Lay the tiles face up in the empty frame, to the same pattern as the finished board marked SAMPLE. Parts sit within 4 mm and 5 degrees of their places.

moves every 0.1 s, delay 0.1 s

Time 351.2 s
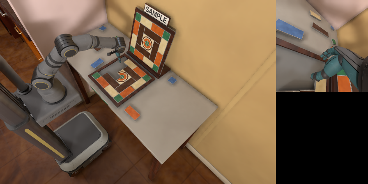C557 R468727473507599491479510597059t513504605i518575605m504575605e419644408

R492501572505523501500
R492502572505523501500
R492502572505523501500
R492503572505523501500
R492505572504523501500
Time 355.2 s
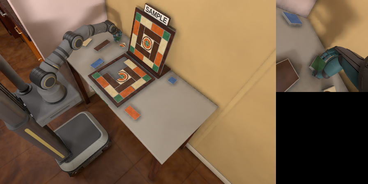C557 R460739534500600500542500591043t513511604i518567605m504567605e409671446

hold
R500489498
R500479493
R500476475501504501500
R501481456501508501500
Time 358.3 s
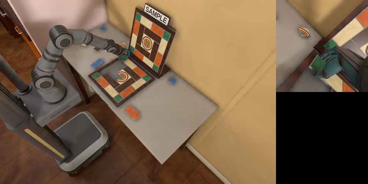C557 R476735476500600505574497567043t513511605i517566605m504567605e411640415

R498503499504501490500t500509499i500494500m500497500
R498502499t500503500i500498500m500499500
R499501499501500496500t500499500i500501500m500501500
R501500500i500501500m500501500
R503500502t500498500i500502500m500502500
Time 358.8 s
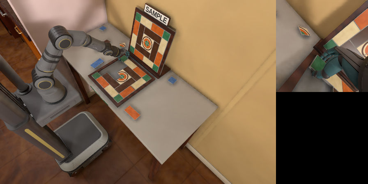C557 R476736476509599508574488566047t513509605i518568605m504568605e411640414

R504499503t500498500i500502500m500503500
R505500504t500496500i500503500
hold
R502500502
hold
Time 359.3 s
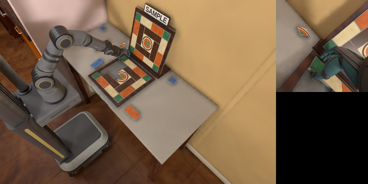C557 R477736477509599508574488566054t513504604i518571605m504571605e411641415

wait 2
Rt501502500
R500499499
R498498498t501503500
R496493499t501500500i500504500m500504500
R493484500500501500500t500499500
R487480505500504501500
R479481511499508502500t499499500
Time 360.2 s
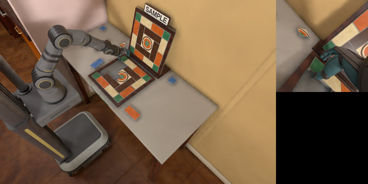C557 R475732477509599508575488565058t514504604i518574605m504574605e407638415

R472484518499511503500
R473488528499514504500
R479491540499517504500e447516556
R489494552498519504500
R501497561497521503500
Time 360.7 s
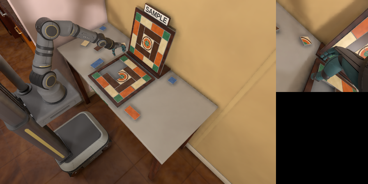C557 R465728489504600505587494549058t513504604i518575605m504575605e388641434

R510501564497521503500
R515506560497520503500
R515510551498516502500
R513514537498511501500
R509513524499507501500
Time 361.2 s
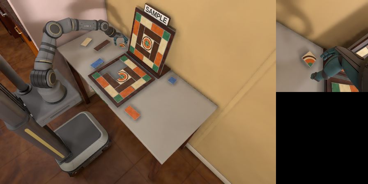C557 R470730512500600500597500525058t513504604i518575605m504575605e387665453

R506509513500503500500
R503504505
hold
hold
R501505499501500500500
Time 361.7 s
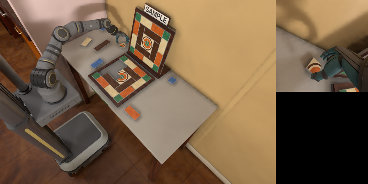C557 R471733516500600499598500522058t513504604i518575605m504575605e390670455

R501510499
R501514499501500501500
R501514499
R501512499
R501509499t500503500i500498500m500497500
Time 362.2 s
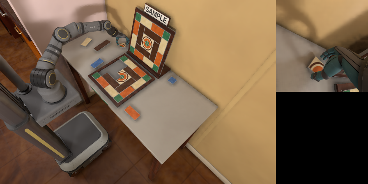C557 R471737515500600500598500522058t513504604i518575605m504575605e391672455

R501506499t500509500i500492500m500492500
Rt500512500i500488500m500488500
Rt500511500i500488500m500489500
Rt500502500i500500499m500501500
Rt500507499i500499499m500501499
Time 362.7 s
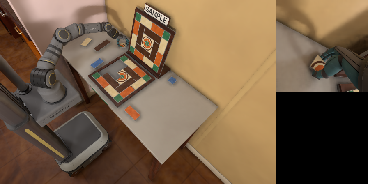C557 R472739515500600500598500522044t513510605i518566606m504566606e391673455

Rt500511499i500497499m500500499
R500500500m500498499
Rt500511499i500492500m500494500
R500494498
R499484496500499500500t501510499
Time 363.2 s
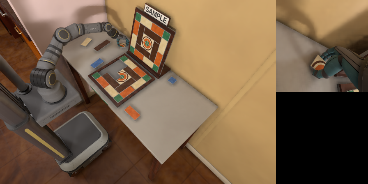C557 R472738515499600500597501522043t513512605i518567605m504568606e391672455

R498478489500495500500t501511499m500495499
R496480479500488500500
R494487470499481501500
R493493467499477502500
R493496467499475502500
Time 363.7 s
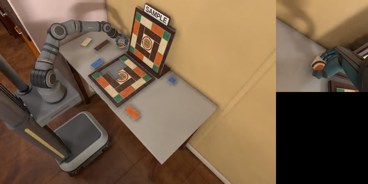C557 R470733507499600500592501539043t513511605i518567605m504567605e389658449

R493496468499475502500
R493496469499475502500
R493496469499475502500
R494496469499475503500
R494496468499474503500
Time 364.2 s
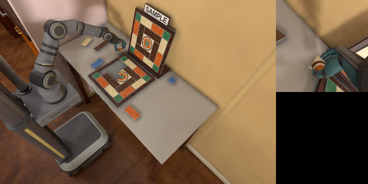C557 R467732494496600497573504569043t513511605i518567605m504567605e399644433

R495496468499474503500
R495496468500474503500e519489464
R495496468500475503500
R496497468501475503500
R496498468500475503500
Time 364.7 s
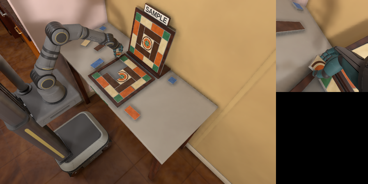C557 R464730481494600495543507590043t513511605i518567605m504567605e407639419

R497498468500475504500
R497498468500474504500
R498498468501475504500
R499498467501475504500
R499498467501475504500
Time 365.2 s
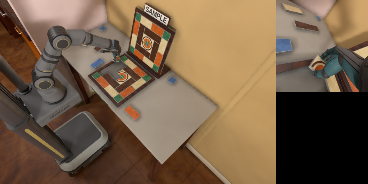C557 R463730468492599493508507599043t513511605i518567605m504567605e412639410

R500499467500475504500
R500499467500475504500
R501499467501475504500
R502499467501475504500
R502499468501475504500
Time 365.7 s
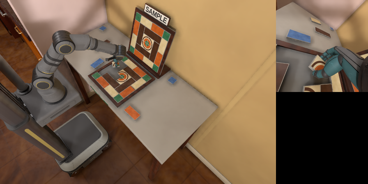C557 R463729453490599491469505595043t513511605i518567605m504567605e417642406

R503499468501475504500
R503500467501475504500
R504501467501475505500
R504501468501478504500
R504503470501483503500
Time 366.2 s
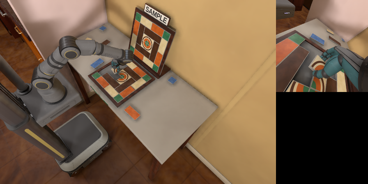C557 R465729441488599489440501580043t513511605i518567605m504567605e423648403

R503503476500490502500
hold
hold
hold
hold
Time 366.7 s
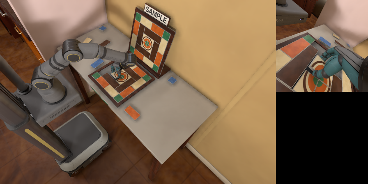C557 R465730435487598488434500575043t513511605i518567605m504567605e425649402

hold
R499502500501499499500
R499505500502499498500
R499507500502499498500
R499507500
R500506500
R500504500
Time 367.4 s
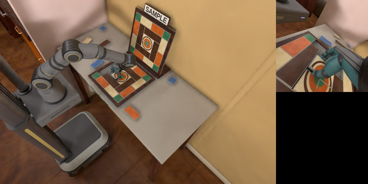C557 R465733435489599490433500574043t513511605i518567605m504567605e425649402

R502502501
R502501502500500499500
R500502503499499493500
R497503502498499486500
R495504501497499481500
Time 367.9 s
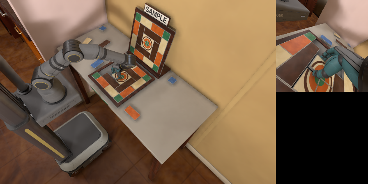C557 R465734435493599489432503574043t513511605i518567605m504567605e423648402

R495504500496499480500t501509499i499495499m500497499
R497502500497499485500t500503500i500498500m500499500
Rt500499500i500501500m500501500
Rt500498500i500501500m500501500
Rt500498500i500502500m500502500
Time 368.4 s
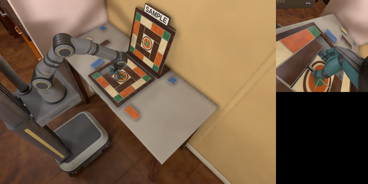C557 R465735435514598486434520572046t513510605i518568605m503568605e417641402

Rt500498500i500503500m500503500
Rt500497500i500503500m500503500
R500500500
Rt499498500
R501500498
R503500496
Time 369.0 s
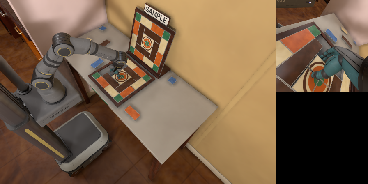C557 R465735435514598486434520572052t513507605i518571605m503571605e416641402

R505500495
R505500495
R504500496
hold
hold
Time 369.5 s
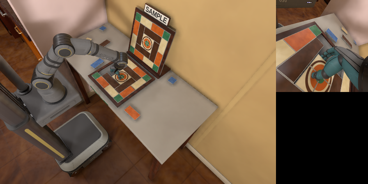C557 R466735434514598486434520572054t513506605i518573605m503573605e417642402

hold
R500499500
R499496502t500497500i500501500m500501500
R497489506
R494482513
R488480529501499502500i500501500m500501500
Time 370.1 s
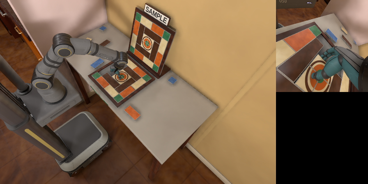C557 R466733434514598486434520572057t513504605i518574605m503574605e416640402

R482482544502498503500
R477487556503497504500
R474491563503497504500
R473494566503497504500
R472497567504497504500
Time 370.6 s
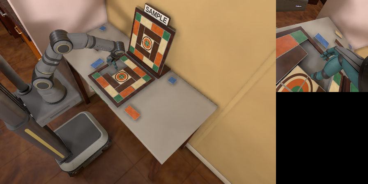C557 R457727454511599489431515571059t513504605i518575605m503575605e414640408

R472498567504497504500
R472500567504497504500
R472501567504497504500
R472502567504497504500
R472504567504497504500
